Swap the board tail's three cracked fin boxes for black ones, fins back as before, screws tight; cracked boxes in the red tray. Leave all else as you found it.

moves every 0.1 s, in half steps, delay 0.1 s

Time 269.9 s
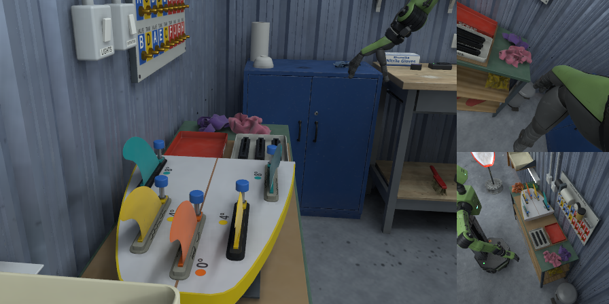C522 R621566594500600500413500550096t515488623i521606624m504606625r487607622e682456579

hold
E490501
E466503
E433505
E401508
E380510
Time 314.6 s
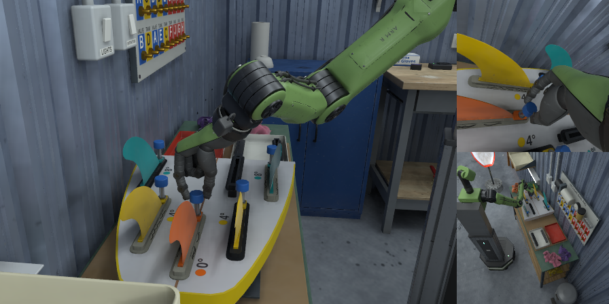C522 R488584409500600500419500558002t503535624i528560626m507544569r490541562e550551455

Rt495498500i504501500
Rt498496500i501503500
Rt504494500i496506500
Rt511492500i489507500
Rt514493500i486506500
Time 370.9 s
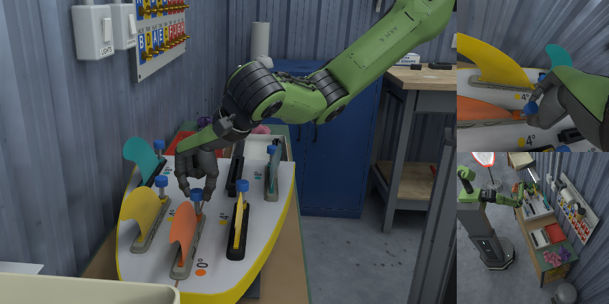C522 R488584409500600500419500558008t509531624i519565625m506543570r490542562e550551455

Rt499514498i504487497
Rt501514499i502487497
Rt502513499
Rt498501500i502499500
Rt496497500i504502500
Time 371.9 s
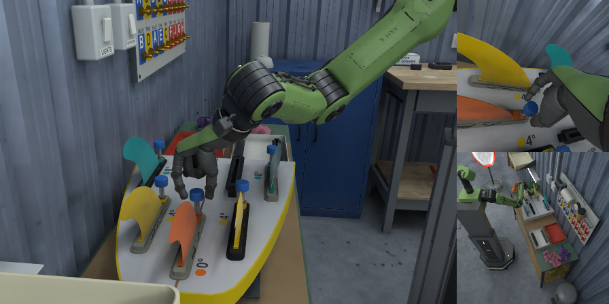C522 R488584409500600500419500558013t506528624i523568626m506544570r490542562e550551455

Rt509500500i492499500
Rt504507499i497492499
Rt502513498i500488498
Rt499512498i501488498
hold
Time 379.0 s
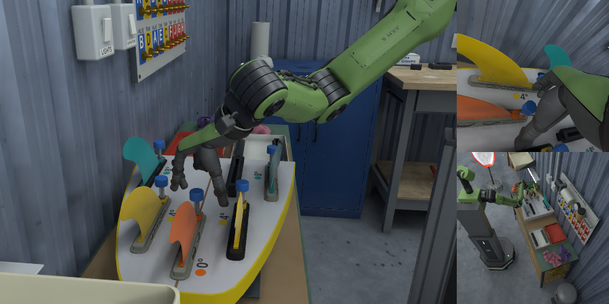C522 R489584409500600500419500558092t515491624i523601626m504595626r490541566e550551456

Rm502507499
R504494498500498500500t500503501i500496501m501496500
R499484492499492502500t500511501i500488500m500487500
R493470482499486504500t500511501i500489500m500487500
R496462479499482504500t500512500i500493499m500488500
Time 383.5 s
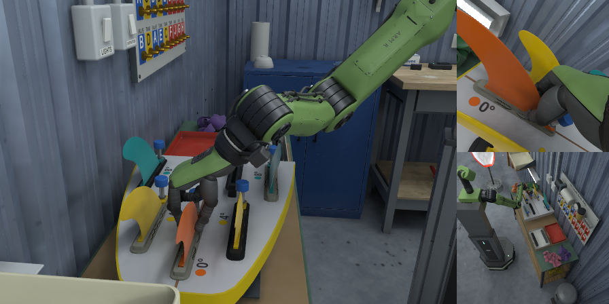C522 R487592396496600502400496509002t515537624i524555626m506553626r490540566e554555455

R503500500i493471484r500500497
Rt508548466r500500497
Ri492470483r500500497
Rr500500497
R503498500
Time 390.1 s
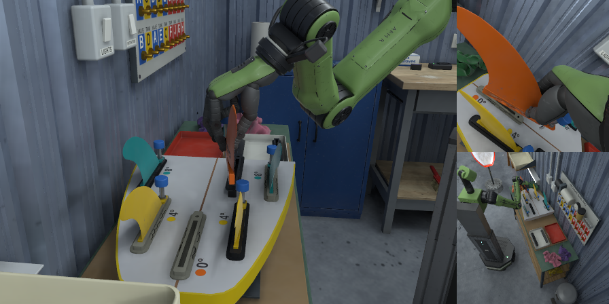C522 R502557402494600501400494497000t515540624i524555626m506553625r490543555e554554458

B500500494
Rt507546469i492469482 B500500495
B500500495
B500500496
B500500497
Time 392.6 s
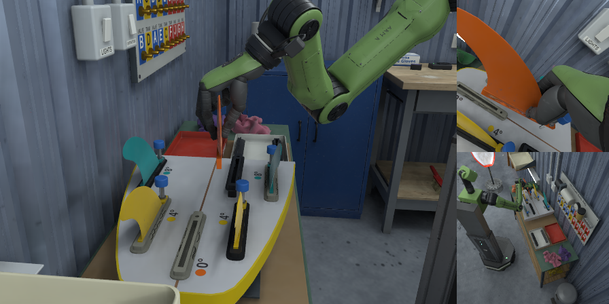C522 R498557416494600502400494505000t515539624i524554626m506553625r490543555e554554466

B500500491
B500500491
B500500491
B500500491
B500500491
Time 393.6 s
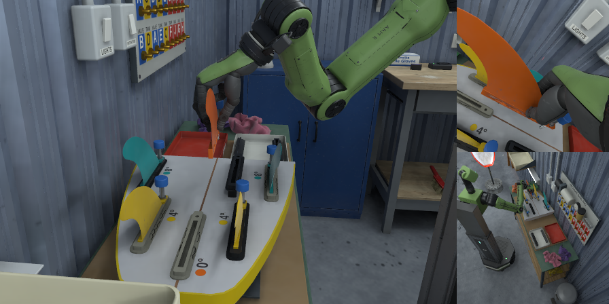C522 R496557426494600502401494512000t515539624i524554626m506553625r490543555e555554473

B500500493
B500500494
B500500495
B500500495
B500500495
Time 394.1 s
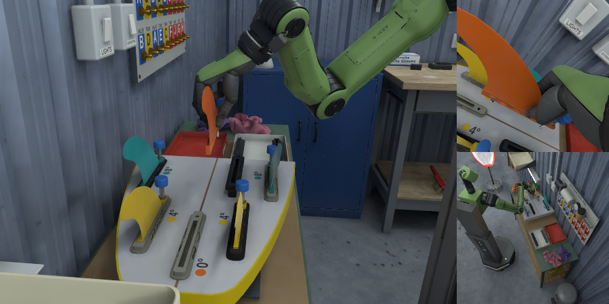C522 R495557430494600502401494514000t515539624i524554626m506553625r490543555e556554475

B500500496
B500500497
B500500497
hold
hold
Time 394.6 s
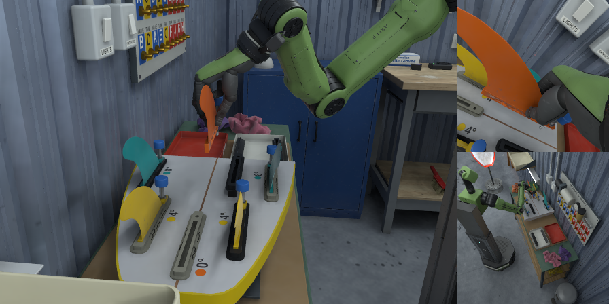C522 R495557433494600502401494515000t515539624i524554626m506553625r490543555e556554477

hold
B500500499
hold
B500500498
B500500497
B500500496
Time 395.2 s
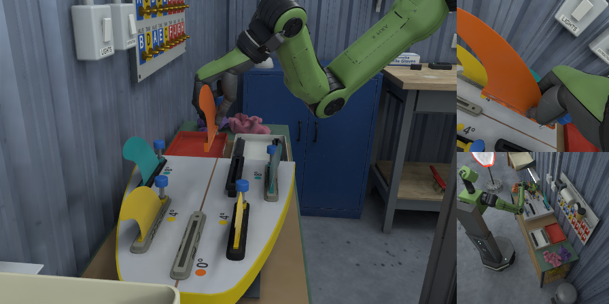C522 R494557433494600502401494516000t515539624i524554626m506553625r490543555e556554477

B500500496
Rt508546469i491469481m498475482 B500500495
B500500494
B500500494
B500500494
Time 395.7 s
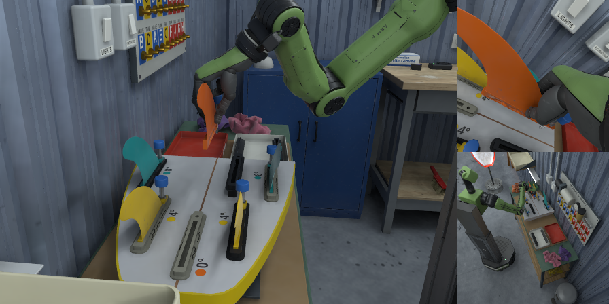C522 R494557437494600503402494518000t515539624i525554626m506553625r490543555e556554479

B500500493
B500500492
B500500492
B500500492
B500500492
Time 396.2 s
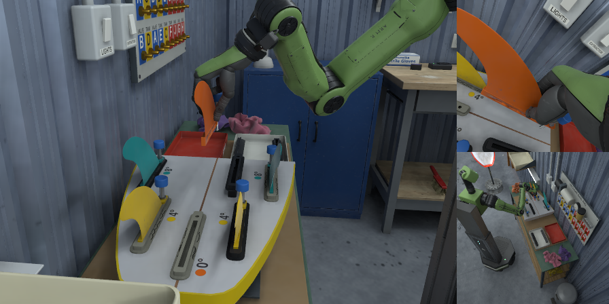C522 R494557441494600503402494521000t515539624i525554626m506553625r490543555e557554482

B500500491
B500500491
B500500491
B500500491
B500500491
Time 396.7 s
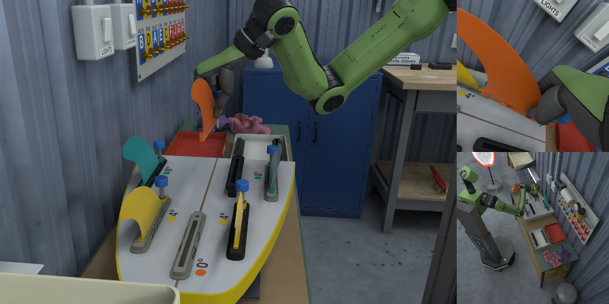C522 R493557446495600503403494524000t515539624i525554626m506553625r490543555e558554485

B500500491
B500500491
B500500492
Rt509545470 B500500492
B500500492
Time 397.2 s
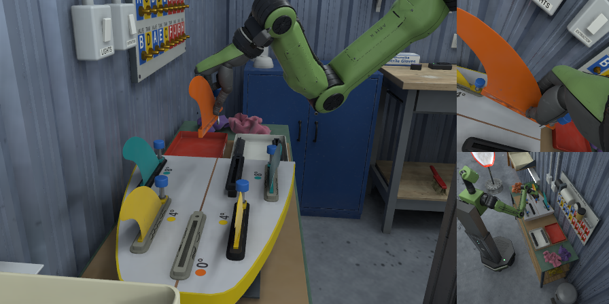C522 R493557452495600503404494527000t515539624i525554626m506553625r490543555e559554488

B500500493
B500500494
B500500494
B500500494
B500500495
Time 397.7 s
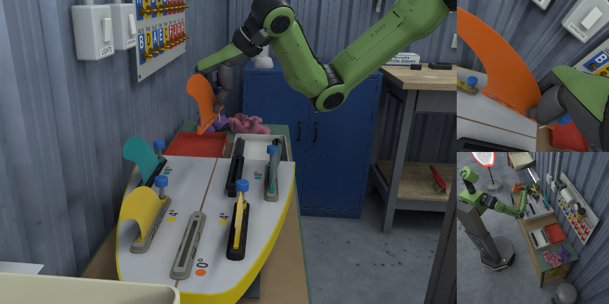C522 R493557456495600503405494529000t515539624i525554626m506553625r490543555e560554491

B500500495
B500500496
B500500497
B500500498
hold
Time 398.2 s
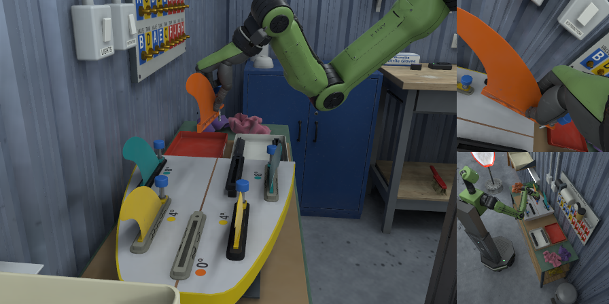C522 R493557458495600503405494531000t515539624i525554626m506553625r490543555e561554492

B500500499
hold
B500500498
B500500496
B500500494
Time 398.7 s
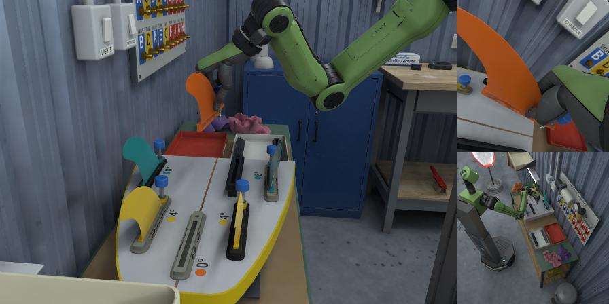C522 R493557459495600503405494531000t515539624i525554626m506553625r490543555e561554493

B500500493
B500500492
B500500492
B500500493
Ri491468480 B500500495
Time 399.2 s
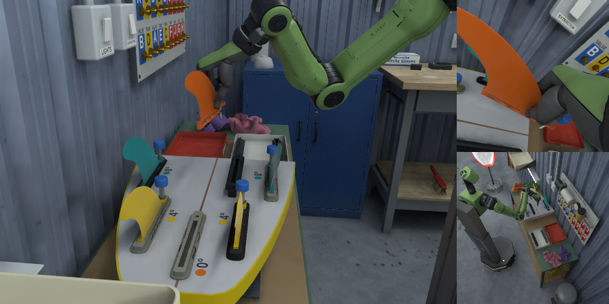C522 R493557464495600503406494534000t515539624i525554626m506553625r490543555e562554495

hold
hold
hold
R514506490499494504500
R529514480499488506500
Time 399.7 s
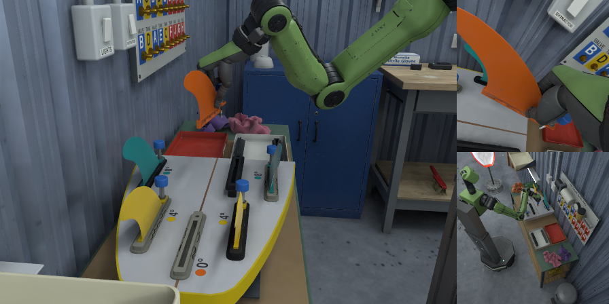C522 R493557465495600503406494534000t515539624i524554626m506553625r490543555e562554496

R546528474499484504500
R555540471500480502500
R549554479502478500500
R538560489504480501500
R521554497502488500500
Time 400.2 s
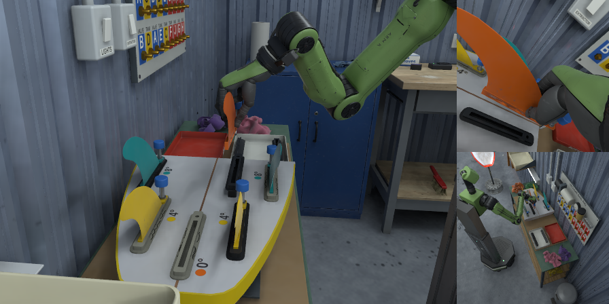C522 R505568459491600503402491517000t515539624i524554626m506553625r490543555e573562500

R506544499498496498500
R500536498
R500530498498500500500
R500516500
hold
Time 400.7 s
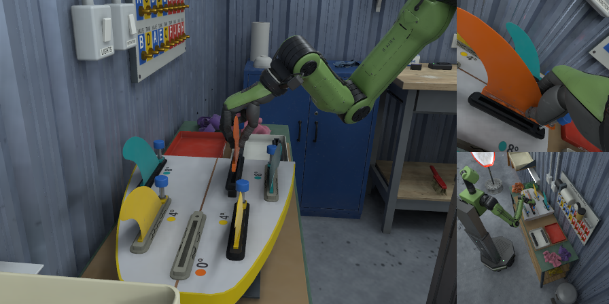C522 R507578459492600501401492514000t515539624i524554626m506553625r490543555e581565504

hold
hold
R500502500
R500506500498500500500
R500510500
R500510500
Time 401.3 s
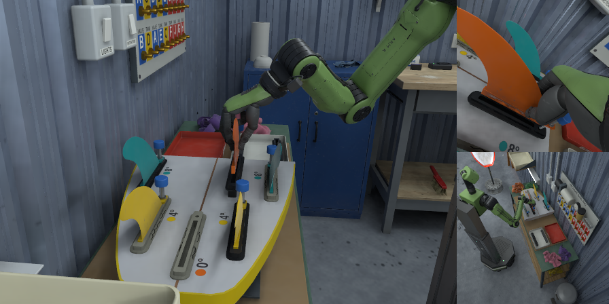C522 R507579459492600501401492514000t515539624i524554626m506553625r490543555e581565504

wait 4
Rt508545471
hold
hold
R502500500
R502504500
R500510500
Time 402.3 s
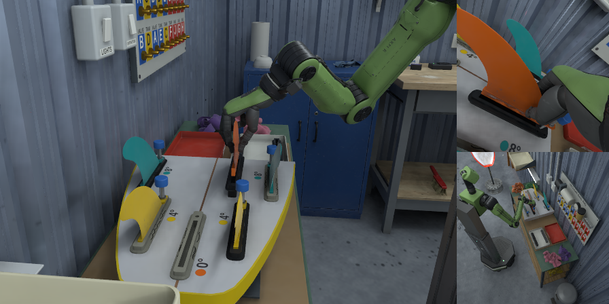C522 R507580459492600501401492514000t515539624i524554626m506553625r490543555e582566504

R500512500500502498500
R500512500
R500510500500500498500
R498508500
R498504500
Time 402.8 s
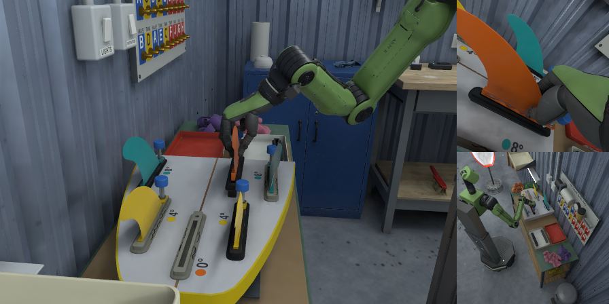C522 R507583459493600500401493514000t515539624i524554626m506553625r490543555e583566504

R500502500
R502502498
R500504498498500500500
R500506498
R500508500
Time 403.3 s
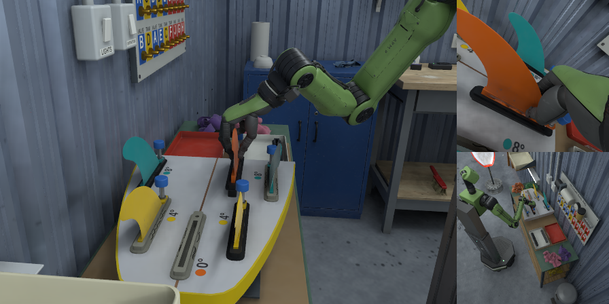C522 R506584459493600500401493514000t515539624i524554626m506553625r490543555e583566504

R500508502498500502500
R502510502
R502510500
R500510500
hold
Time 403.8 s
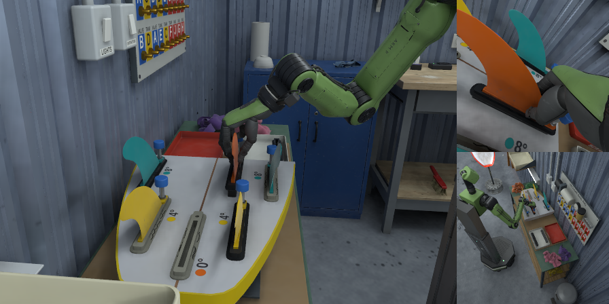C522 R506587459493600499401493514000t515539624i524554626m506553625r490543555e585567505

R500500500
hold
hold
hold
hold
hold
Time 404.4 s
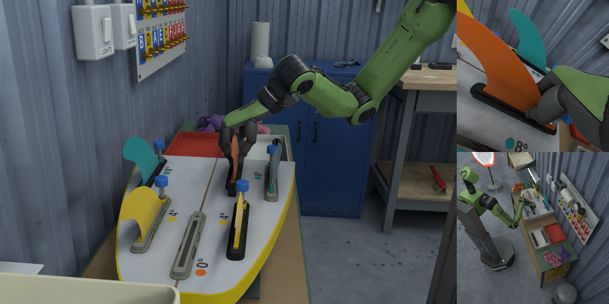C522 R506587459493600499401493514000t515539624i524554626m506553625r490543555e585567505

Rt507544473i492470482m498477483
Rt503523490i496484493m499488493
Rt500499500i500501500m499500500
Rt500499500i500502500m501502500
Rt501498500i500503500m501503500
Rt500498500i500503500m501503500
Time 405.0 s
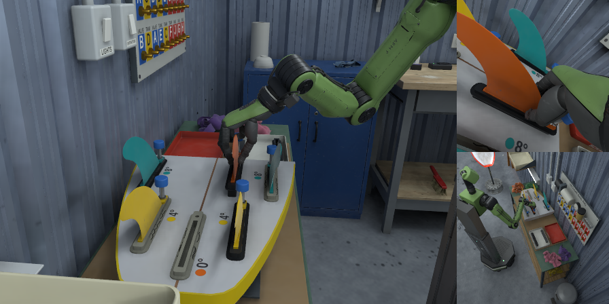C522 R506587459493600499401493514005t514536624i524557626m506555625r490543555e585567505

Rt500492500i500508500m500509500r500499503
Rt500490500i500510499m500511500r500497506
Rt500493500m500508500r500498508
hold
Rr500500504
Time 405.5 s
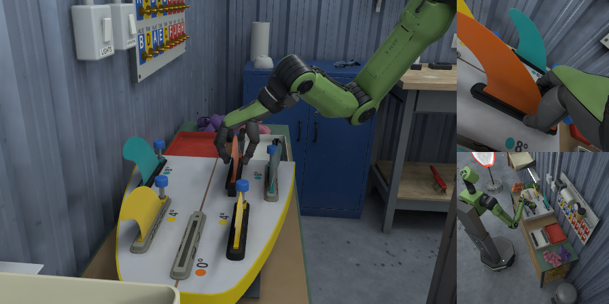C522 R506588459493600499401493514025t514527624i524567625m506567625r490541563e585567505

hold
Rr500500502
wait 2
R500482500500502500500
R500464500500506500500
R500452500500506500500
